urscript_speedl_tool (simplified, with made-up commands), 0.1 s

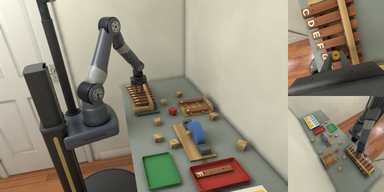R -94 645 1365, -6 95 29, 98 0 19, 26. Base. Camera 737, -4 45 89, 100 9 0

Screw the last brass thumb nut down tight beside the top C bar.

speedl(in_tool([-0.009, 0.000, 0.000, -0.04, 0.72, -0.01]), a=5)
rq_move(208)
set_base([0.000, 0.000, 0.00])
